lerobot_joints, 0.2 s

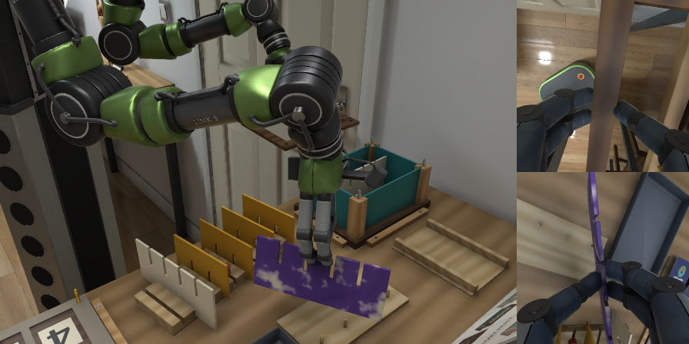R joints 8 17 91 22 -101 91, 586 -292 153, 8 -33 -94, -11 -94 32, 0, tips 0 -8 145, 12 8 146, -12 8 146. L joints 11 -18 125 28 -79 135, 396 228 143, 0 0 -100, 81 -58 0, 17, tips 0 18 145, 12 -16 146, -12 -16 146. Torso joints 845. Base. Camera 658 -795 566, -26 83 -49, 96 29 -2
{"right_j1.pos": 7.8, "right_j2.pos": 16.6, "right_j3.pos": 91.1, "right_j4.pos": 22.3, "right_j5.pos": -101.4, "right_j6.pos": 91.1, "right_grip.pos": 0, "right_thumb_x.pos": 0.0, "right_thumb_y.pos": -7.9, "right_thumb_z.pos": 144.7, "right_index_x.pos": 11.5, "right_index_y.pos": 7.9, "right_index_z.pos": 146.2, "right_middle_x.pos": -11.5, "right_middle_y.pos": 7.7, "right_middle_z.pos": 146.4, "left_j1.pos": 10.7, "left_j2.pos": -17.5, "left_j3.pos": 125.4, "left_j4.pos": 28.3, "left_j5.pos": -79.1, "left_j6.pos": 135.4, "left_grip.pos": 14, "left_thumb_x.pos": 0.0, "left_thumb_y.pos": 18.1, "left_thumb_z.pos": 145.2, "left_index_x.pos": 11.5, "left_index_y.pos": -15.7, "left_index_z.pos": 146.4, "left_middle_x.pos": -11.5, "left_middle_y.pos": -16.3, "left_middle_z.pos": 146.0, "t1.pos": 845.0, "forward.pos": 0.0, "left.pos": 0.0, "turn_left.pos": 0.0}

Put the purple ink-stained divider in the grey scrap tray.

{"right_j1.pos": 15.3, "right_j2.pos": 17.0, "right_j3.pos": 87.8, "right_j4.pos": 18.7, "right_j5.pos": -96.3, "right_j6.pos": 95.1, "right_grip.pos": 0, "right_thumb_x.pos": 0.0, "right_thumb_y.pos": 5.9, "right_thumb_z.pos": 138.0, "right_index_x.pos": 11.5, "right_index_y.pos": -4.9, "right_index_z.pos": 140.5, "right_middle_x.pos": -11.5, "right_middle_y.pos": -4.4, "right_middle_z.pos": 140.3, "left_j1.pos": 10.7, "left_j2.pos": -17.6, "left_j3.pos": 125.4, "left_j4.pos": 28.3, "left_j5.pos": -79.1, "left_j6.pos": 135.3, "left_grip.pos": 2, "left_thumb_x.pos": 0.0, "left_thumb_y.pos": -4.2, "left_thumb_z.pos": 135.9, "left_index_x.pos": 11.5, "left_index_y.pos": 3.6, "left_index_z.pos": 138.1, "left_middle_x.pos": -11.5, "left_middle_y.pos": -1.3, "left_middle_z.pos": 140.6, "t1.pos": 845.0, "forward.pos": 0.2, "left.pos": 0.0, "turn_left.pos": 0.0}
